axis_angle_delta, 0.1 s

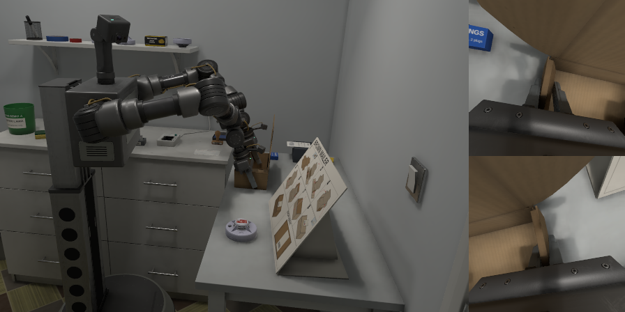R 612 -77 23, 40 -8 -91, -20 -98 0, 9. L 660 142 41, 45 -10 -89, -19 -98 2, 23. Base. Camera 414 -1417 628, 8 94 -34, 100 -7 4

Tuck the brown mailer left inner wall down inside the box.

right position: 0.4 0.0 -0.3; rotation: -0.52 -0.83 0.22 1.3; gripper: 0.7
left position: 0.2 0.6 -3.2; rotation: 0.58 0.81 -0.11 2.6; gripper: 1.3
base: 0.0 0.0 0.0
